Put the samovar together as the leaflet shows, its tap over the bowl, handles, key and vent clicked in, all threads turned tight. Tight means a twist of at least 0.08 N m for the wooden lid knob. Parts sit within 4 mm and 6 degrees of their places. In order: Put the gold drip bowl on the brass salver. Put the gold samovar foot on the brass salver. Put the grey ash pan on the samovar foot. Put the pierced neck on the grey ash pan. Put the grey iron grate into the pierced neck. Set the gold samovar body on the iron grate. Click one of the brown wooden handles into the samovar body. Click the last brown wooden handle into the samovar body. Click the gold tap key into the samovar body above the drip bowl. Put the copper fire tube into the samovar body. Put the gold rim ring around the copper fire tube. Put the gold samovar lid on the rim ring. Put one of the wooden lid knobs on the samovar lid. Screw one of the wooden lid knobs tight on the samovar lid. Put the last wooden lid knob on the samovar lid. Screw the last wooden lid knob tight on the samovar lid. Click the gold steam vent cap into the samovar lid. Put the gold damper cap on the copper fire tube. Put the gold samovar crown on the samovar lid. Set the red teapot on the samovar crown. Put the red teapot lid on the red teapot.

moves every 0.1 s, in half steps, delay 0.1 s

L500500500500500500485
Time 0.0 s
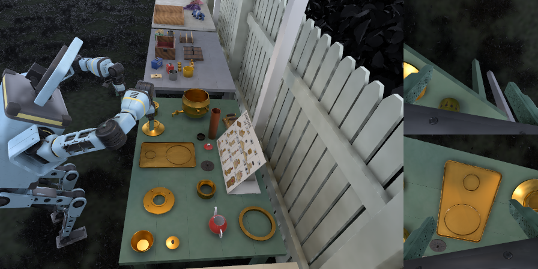C541 R449717523501600501450500587110e424675451 L392743607500600500450500587110e320698636

R501506482500504500500 L487494502
R503514453500510500500 L465484505500500500464
R507522422500516500500 L442472509
R509530399500522500500 L424464511500500500465
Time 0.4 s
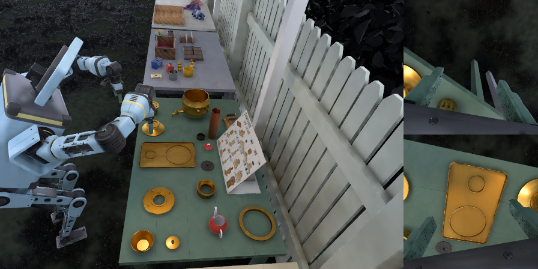C541 R449719518501600501453500588110e424676446 L388741608500600500450500587081e317697637

R510534389500524500500e484524397 L417462513
R510536386500524500500e477526399 L417464513500500500479
R510534386500526500500e471532402 L431468509
R509536385499526501500e467536409 L449476507
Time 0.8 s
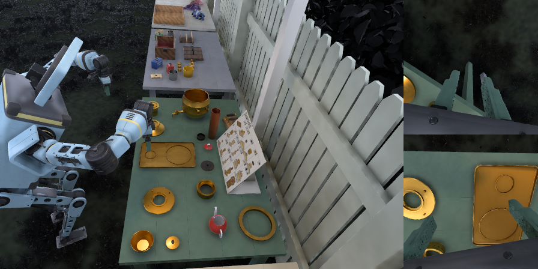C541 R451726495501600501469499595110e421681424 L371733610501600500450500587034e302695643

R510536386499524501500e462534415 L470488505
R510536386500524500500 L490496502
R510534386500524500500
R510536384499524501500
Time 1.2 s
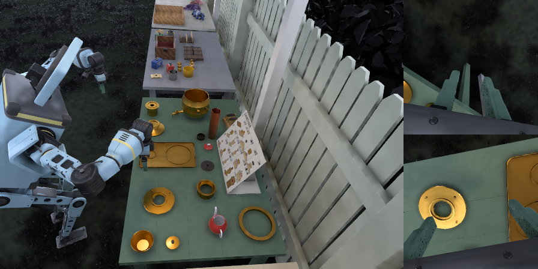C541 R454735466501600501490499600110e412689405 L364730612500600500450500587035e295695644

R509536385497526500500
R510536386499526499500 L499500501
R510536386500524500500
R510534384500524500500
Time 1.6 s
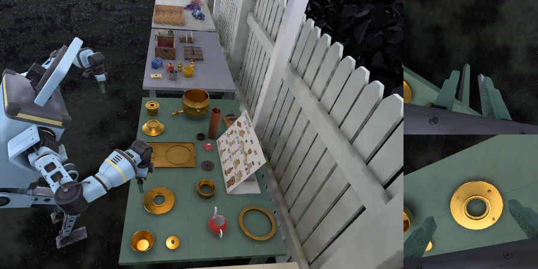C541 R456743441501600501510499600110e401699390 L364730612500600500450500587035e296695644

R509534385500526500500
R510536386499526501500
R510536386497524500500
R509536388499524499500
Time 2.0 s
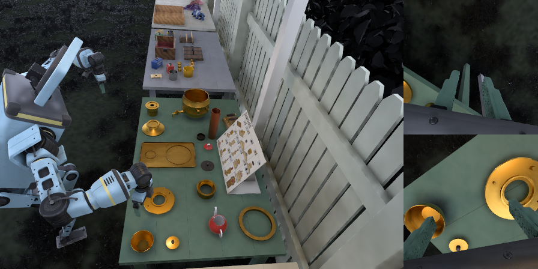C541 R458751415500600501529500596110e390705382 L364730612500600500450500587035e296695644

R510534389499524499500
R511532395500524500500
R507528411500520500500e487510496
R505520433499514499500e493508496
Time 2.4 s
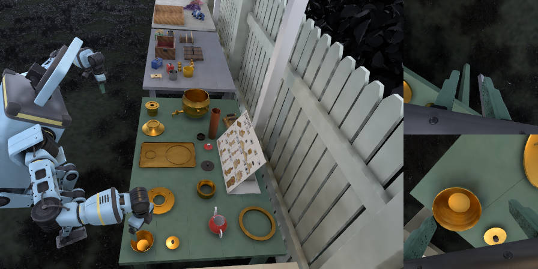C541 R459759391500600501545499589110e384707379 L364730612500600500450500587035e295695644

R506512462499508499500e497506500
R502506486 L500500500
hold
hold
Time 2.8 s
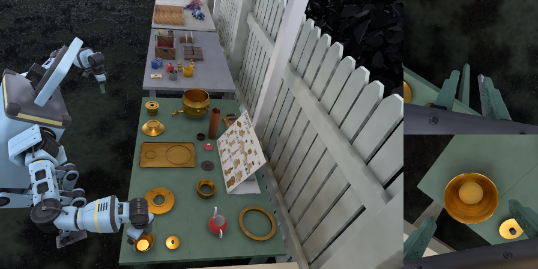C541 R460761384501600500550500587110e383709378 L364730612500600500450500587035e296695644

R497520503
R495542506
R493550504
R494548503
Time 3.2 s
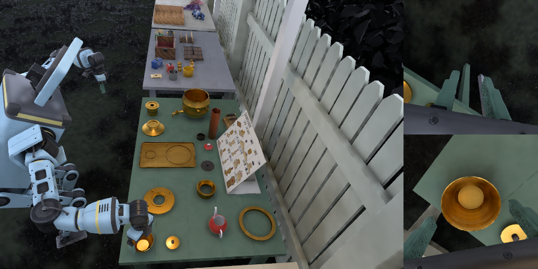C541 R460765385501600500550500587110e383709378 L364730612500600500450500587035e296695644

R497538503
R499526501
R500514500
hold
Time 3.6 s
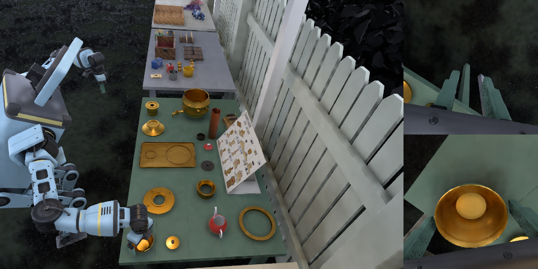C541 R459774385501600500550500587110e383709378 L364730612500600500450500587035e296695644

hold
hold
R500500500500500500460
R500500500500500500460
R500500500500500500460
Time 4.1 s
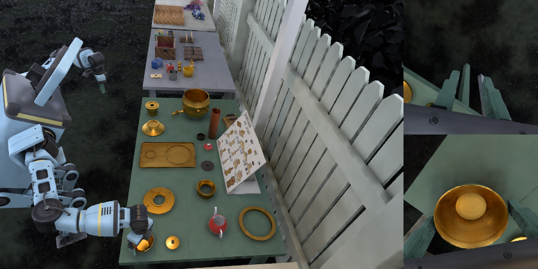C541 R459774385501600500550500587100e383709378 L364730612500600500450500587035e296695644

R500500500500500500460
R500500500500500500490
R500500500500500500490
R500484506500500500490
R499456516
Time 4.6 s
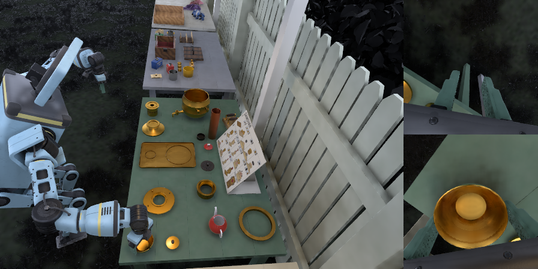C541 R459774385501600500550500587095e383709378 L364730612500600500450500587035e296695644

R497442544
R496446581
R492460608
R491478618
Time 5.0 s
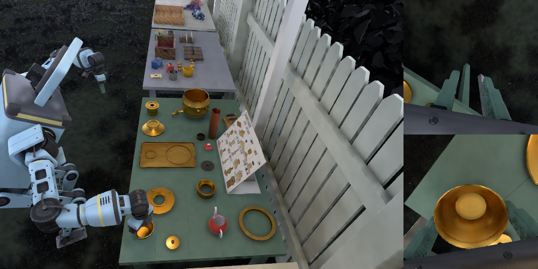C541 R458763398501600500550500587095e383708378 L364730612500600500450500587035e296695644

R493490622
R493496625
R491498626
R491498623
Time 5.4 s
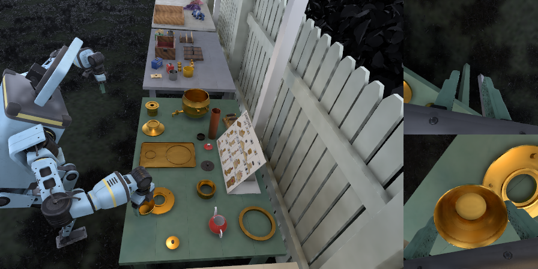C541 R457761425501600500550500587095e391705382 L364730612500600500450500587035e296695644

R491498623
R491498623
R491498623
R493498622
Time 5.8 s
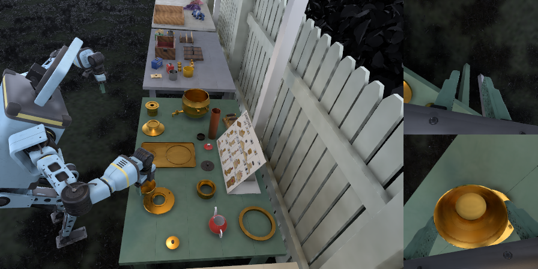C541 R455760453501600500550500587095e403703392 L364730612500600500450500587035e296695644

R493496622
R493496622
R491496623
R491498623e546440600 Le501500501
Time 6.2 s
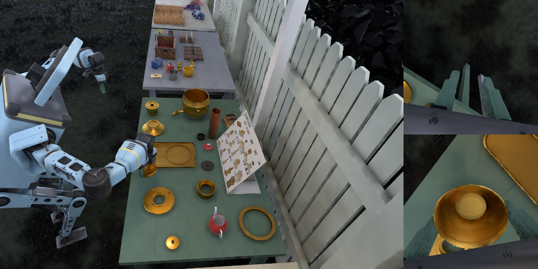C541 R454760480500600500550500587095e417701409 L364730612500600500450500587035e296695644

R491500623e539438608
R494496623e533468611 Le501496501
R491510618e526498609
R492518613e519504608
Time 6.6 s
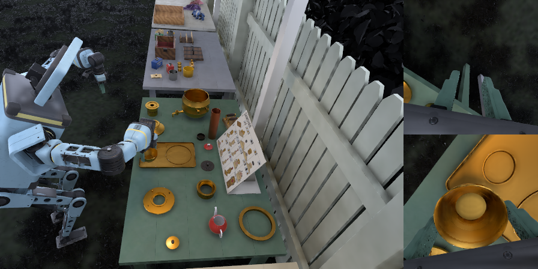C541 R452760507500600500550500587095e426693433 L364730612500600500450500587035e296695644

R493530592
R496538557
R499532524
hold
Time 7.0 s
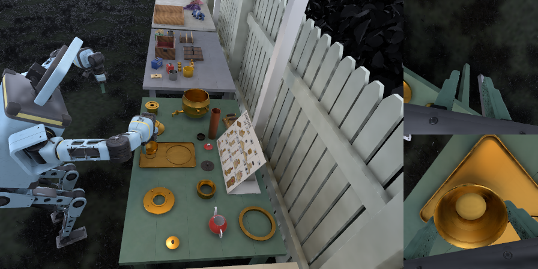C541 R450767524500600500550500587095e429695451 L364730612500600500450500587035e296694644

hold
hold
hold
R501514499
R500526497
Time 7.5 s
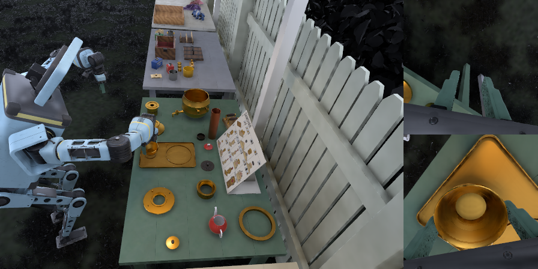C541 R451768524501600500550499587095e429696452 L364730612500600500450500587035e296694644

R500528497
R500520500
R500510500
hold
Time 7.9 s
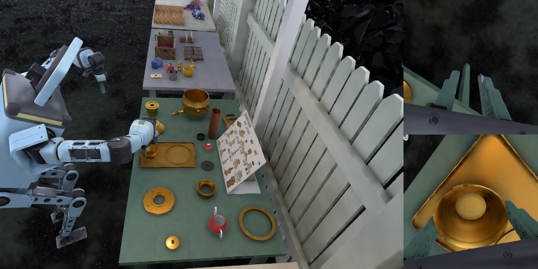C541 R451773524501600500550499587095e429699452 L364730612500600500450500587035e296694644

hold
R500504500500500500513
hold
R500502500
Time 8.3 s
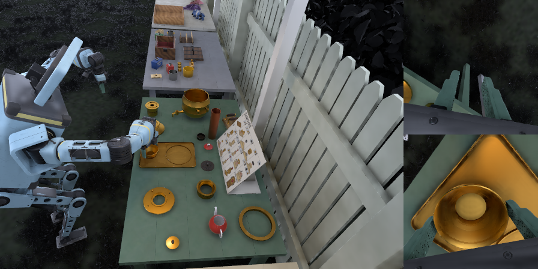C541 R451774524501600500550499587108e429699452 L364730612500600500450500587035e296694644

hold
R500484500
R500460500
R493446488
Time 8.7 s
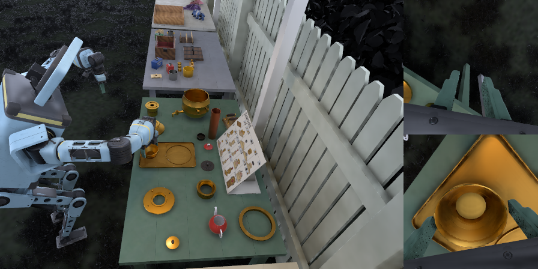C541 R451771524501600500550499587108e429699452 L364730612500600500450500587035e296694644

R476448464
R470462453
R473480458e493482452
R482492472
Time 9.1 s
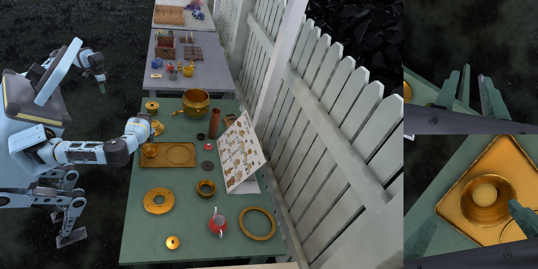C541 R446761517501600501550499587108e428694444 L364730611500600500450500587035e296694644

hold
hold
hold
B501501499
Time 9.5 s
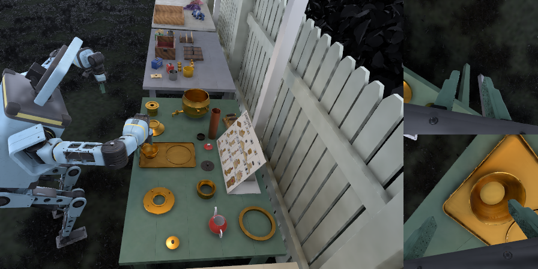C541 R444761514501600501550499587108e428692440 L364730612500600500450500587035e295694644

R499500499 B505504496
B512508493
B518512489
B524516485
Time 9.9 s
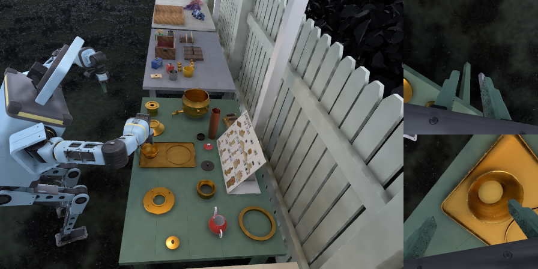C541 R446761515501600501551499586108e428692441 L367730614500600500451500587035e298694646

B529520480
B534524477
B539527475
B542529473
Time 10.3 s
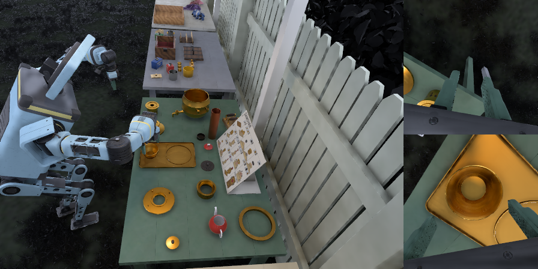C541 R454761521501600501556499583108e431692447 L381730624500600500457500590035e313694659

B546531470
B549533468
B551534467
B553535465
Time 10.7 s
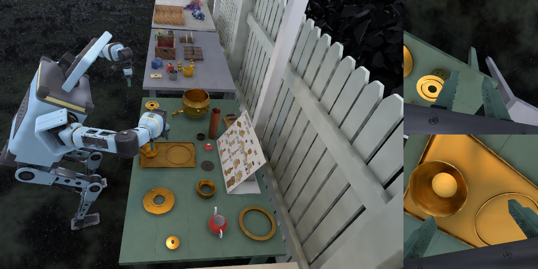C541 R467761528501600500564499577108e437692457 L404730638500600500466500594035e339694679

B553535465
B554536465
B553535466
B551534467
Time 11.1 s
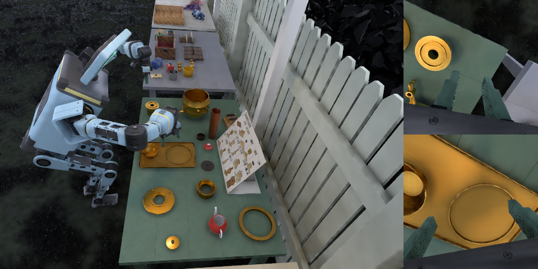C541 R482761535501600500572499570108e445692467 L432730651500600500476500597035e371694698

B549533468
B546531469
R500500500 B543529471
B539526475
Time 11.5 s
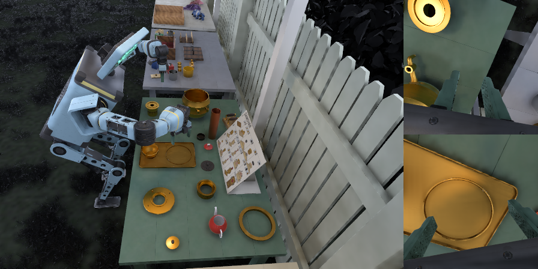C541 R497761540501600500578499562108e453692476 L458730660500600500486500599035e403694713

B535524478
B530521481
B524517484
B518513487
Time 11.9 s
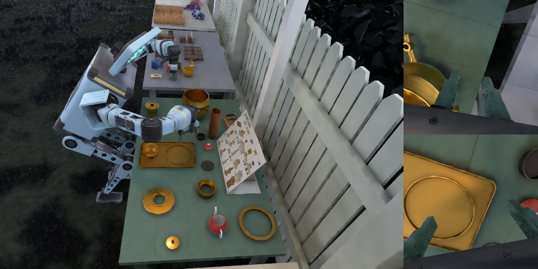C541 R507761542501600500582499557108e460692482 L476730665500600500492500600035e426694722

B512508491
B507504496
hold
hold
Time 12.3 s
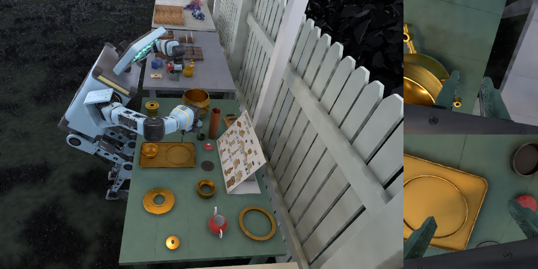C541 R511761543501600500583499555108e463692484 L482730666500600500494500600035e436694725

hold
hold
hold
R476500516
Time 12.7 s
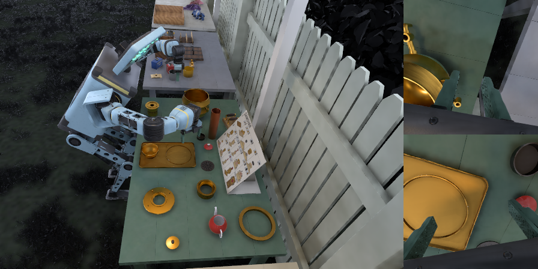C541 R510761542501600500583499555108e463692484 L482730666500600500494500600035e435694725

R449500534
R427498549
R413498558
R406500563e509486517
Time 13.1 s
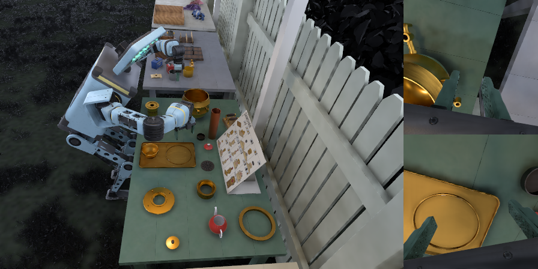C541 R498761551501600500583499555108e463692484 L482730666500600500494500600035e435694725

R403500565
R404500564
R404500564
R403500565e529490557
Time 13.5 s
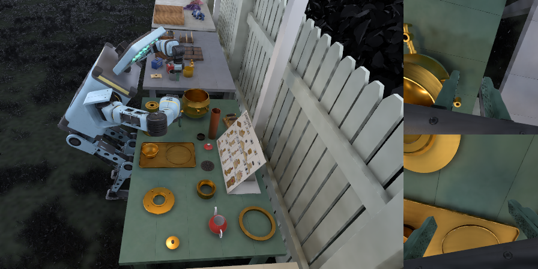C541 R477761565501600500583499555108e466689490 L482730666500600500494500600035e436694725

R404500564e529484568
R407498561
R414498557
R434500545
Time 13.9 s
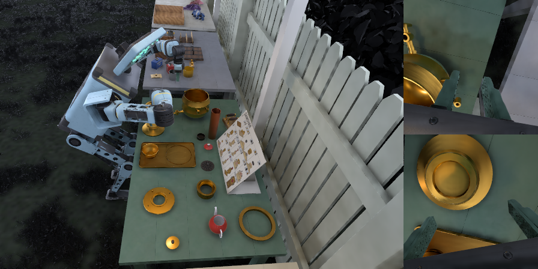C541 R456760579501600500583499555108e472687505 L482730666500600500494500600035e436695725

R454502531
R478500515
hold
R500500500
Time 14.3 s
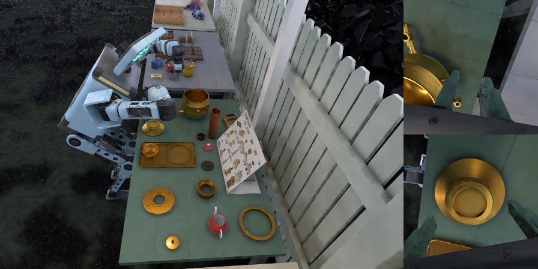C541 R448761585500600500583500555108e475686516 L482730666500600500494500600035e436695725

R500500500
R500504500
R500520500
R499540501
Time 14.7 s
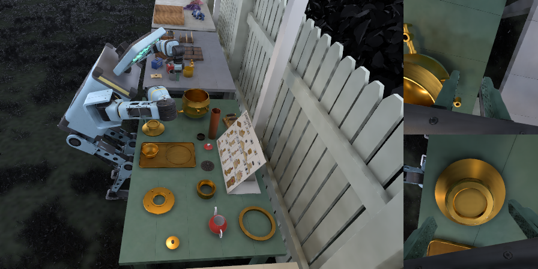C541 R448761585500600500583500555108e475686516 L482730666500600500494500600035e436695725

R499546501501500501500
R499544501
R499536499
R499526499
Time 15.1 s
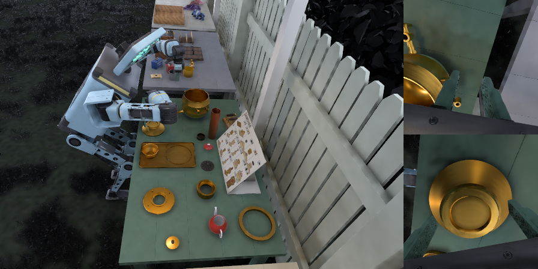C541 R447771585500600501583500555108e477693517 L482730666500600500494500600035e436695725

R500512500
R500504500
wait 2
R500500500500500500460
R500500500500500500460
R500500500500500500460
hold
